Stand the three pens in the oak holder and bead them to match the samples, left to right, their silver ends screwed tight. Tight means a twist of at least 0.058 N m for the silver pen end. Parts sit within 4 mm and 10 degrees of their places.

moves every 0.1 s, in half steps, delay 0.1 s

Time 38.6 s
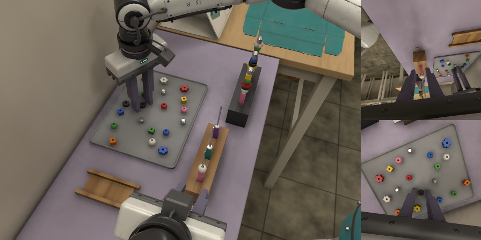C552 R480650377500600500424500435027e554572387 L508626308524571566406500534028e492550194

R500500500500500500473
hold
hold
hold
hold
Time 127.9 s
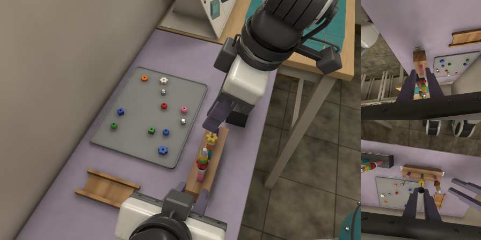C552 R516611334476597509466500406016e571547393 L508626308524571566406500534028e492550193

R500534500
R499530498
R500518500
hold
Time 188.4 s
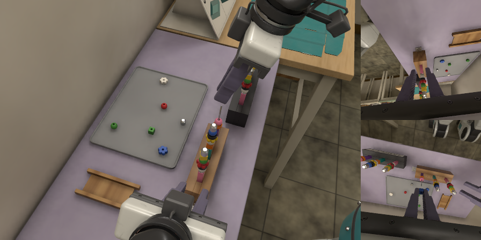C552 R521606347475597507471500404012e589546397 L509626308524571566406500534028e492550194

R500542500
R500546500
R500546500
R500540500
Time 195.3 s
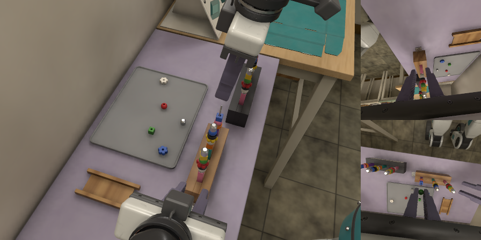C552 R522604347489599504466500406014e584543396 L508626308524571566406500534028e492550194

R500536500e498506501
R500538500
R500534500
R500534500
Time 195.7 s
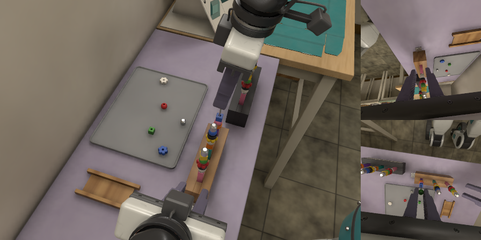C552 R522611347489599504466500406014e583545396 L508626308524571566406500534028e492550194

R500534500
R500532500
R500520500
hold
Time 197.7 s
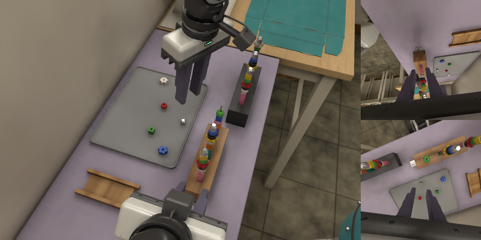C552 R506627365493600502421496439030e578551396 L509626308524571566406500534028e492550194

R477528557496566499500e494504500
R479528556496564499500
R479526556497564497500
R477528559497564497500
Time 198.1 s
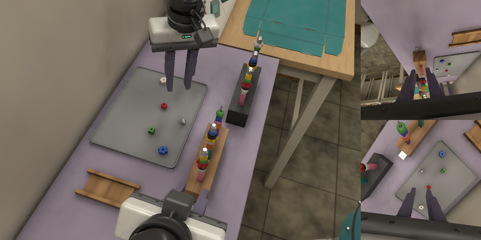C552 R501633378496600501401496485030e576553396 L508626308524571566406500534028e492550194

R476528561498564499500
R476528563499564498500
R476528563499558498500
R479524550499540498500
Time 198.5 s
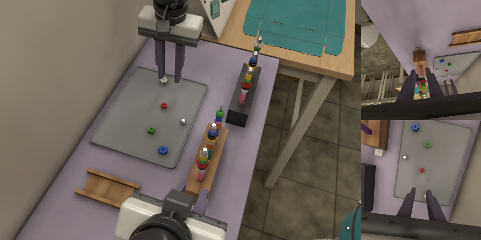C552 R496639391499600500406499534030e571556395 L508626308524571566406500534028e492550194

R485516534500522500500
R492508517500510500500
hold
R501500502502500501500
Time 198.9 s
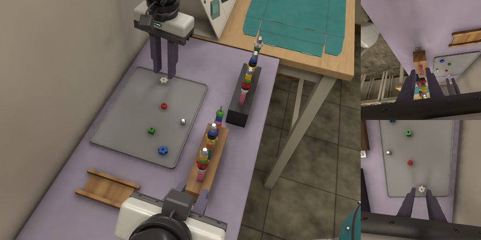C552 R493642398500600499413501549030e566558393 L508626308524571566406500534028e492550194

hold
hold
R498516499e491500496
R495530497
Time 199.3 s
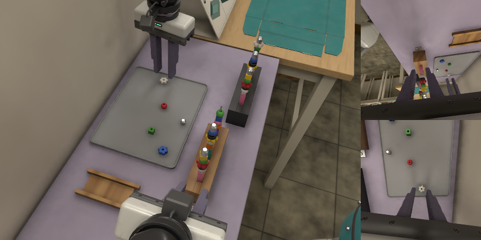C552 R493643398500600500413500549030e567558394 L509626308524571566406500534028e492550194

R497534497500498500500
R499530498
R500518500
hold
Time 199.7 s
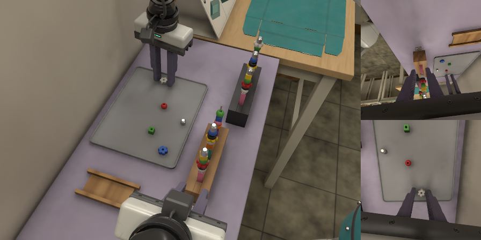C552 R493650397500600500412500548030e565560393 L508626308524571566406500534028e492550194

hold
R500498500500500500470
hold
hold
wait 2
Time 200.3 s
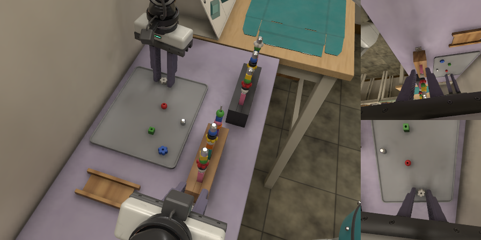C552 R493650397500600500412500548030e565560393 L508626308524571566406500534028e492550193

hold
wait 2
R500484500
R503464495500496500500
R513446473500474500500
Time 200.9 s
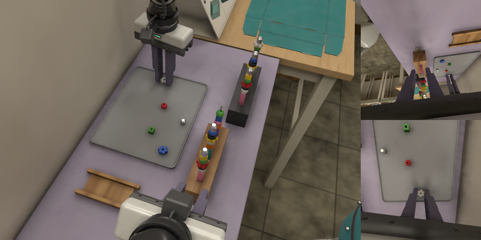C552 R493649397500600500412500548020e565560393 L508626308524571566406500534028e492550193

R526436453499450498500
R533440443499438498500
R536448438499434498500e531476508
R536454438499432498500e526478505
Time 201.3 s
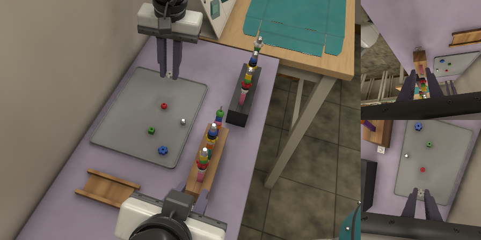C552 R497637390499600501403499524020e572555395 L509626308524571566406501534028e492550193

R534456438499432498500e522484504
R535458440498432499500e520488503
R533458441497432497500
R533456441499432498500
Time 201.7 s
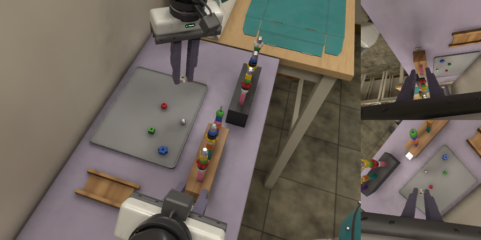C552 R505626375499600501406499466020e578551396 L508626308524571566406501534028e492550194

R533456441499432498500
R535456440499432498500
R534456438499432498500
R536454436499434498500e500476494
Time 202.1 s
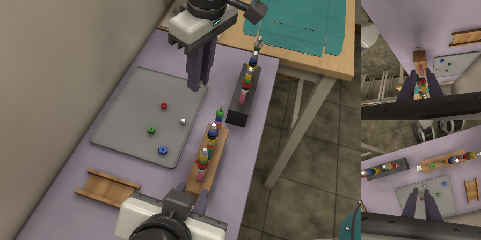C552 R513616362500600500436500423020e580549396 L508626308524571566406501534028e492550193

R536452436499440498500e497472490
R529462448499456498500
R521476465499476498500
R510488483498490499500
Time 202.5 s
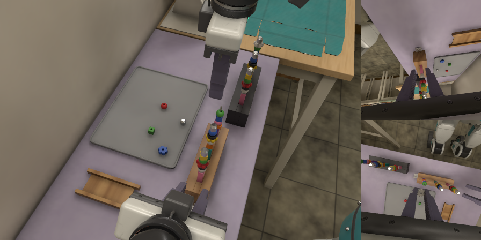C552 R519607350500600501472501404020e579544394 L509626308524571566406500534028e492550193

hold
hold
hold
R504518499
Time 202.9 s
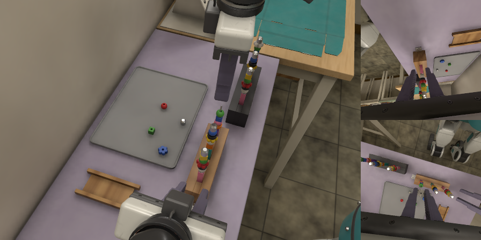C552 R521604347500600500479500402020e579543394 L508626308524571566406500534028e492550193

R506538498
R504542501
R502536499
R499532498
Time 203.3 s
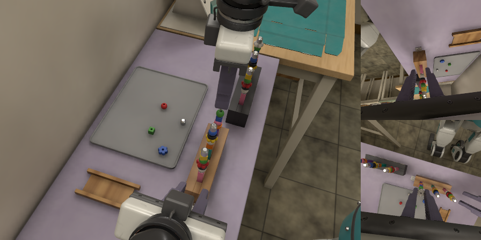C552 R522611346500600500479500402020e579546395 L508626308524571566406500534028e492550193

R500530500
R500518500
hold
hold
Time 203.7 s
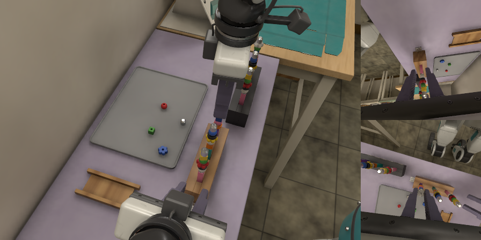C552 R522617346500600500479500402020e579548396 L508626308524571566406500534028e492550193

R500500500500500500514
R500500500500500500511
hold
hold
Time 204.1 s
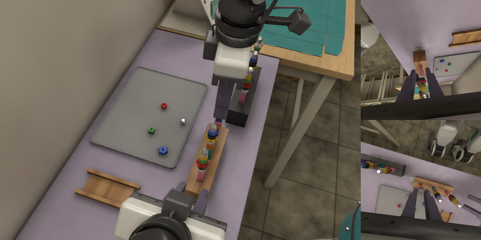C552 R522617346500600500479500402020e579548396 L508626308524571566406500534028e492550193

hold
hold
R498500501
R485500504e493490496
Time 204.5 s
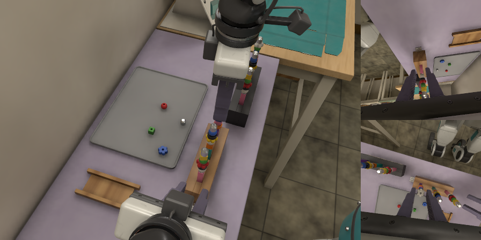C552 R522617346500600500479500402031e579548396 L508626308524571566406500534028e492550193

R469502509500500500490
R453516518500502500500
R442534529500506500500
R451556541500510500500
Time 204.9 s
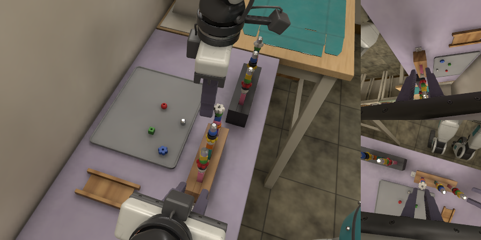C552 R514619349500600500478500403021e575547394 L508626308524571566406500534028e492550194

R468576547501514502500
R478582548501514502500
R480576545501512502500e497522503
R485556535501508502500e496516501
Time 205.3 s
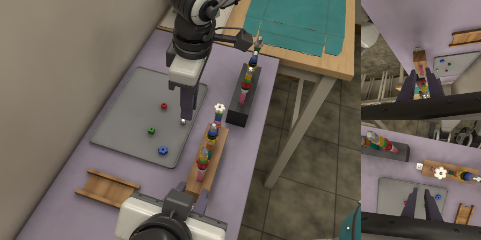C552 R507635359501600500468500405021e572554395 L508626308524571566406500534028e492550194

R492534521
R496516509
hold
R500500500
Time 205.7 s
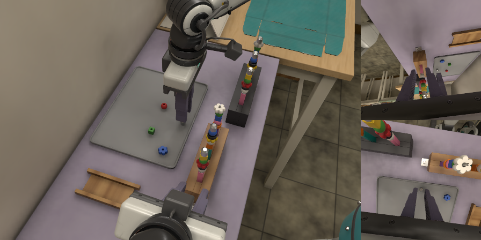C552 R505642363500600500466500406021e571557395 L508626308524571566406500534028e492550194

hold
R500502500
R502516499500502500500
R502530499
R500534500
R500530500
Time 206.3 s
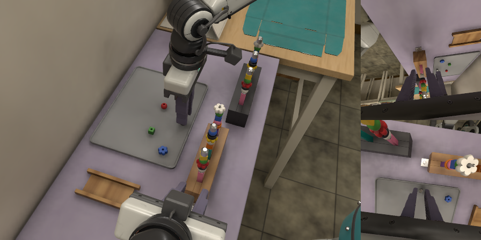C552 R506645363500600500465500406021e571558395 L508626308524571566406500534028e492550194

R500516500
R499504498
hold
R500500500500500500479
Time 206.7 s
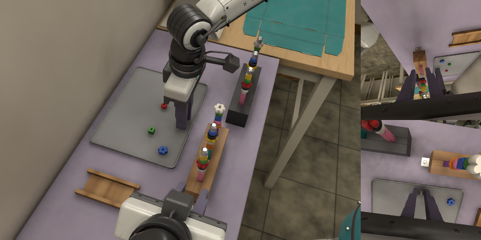C552 R505649363500600500465500406021e570559395 L508626308524571566406500534028e492550194

hold
hold
hold
hold
hold
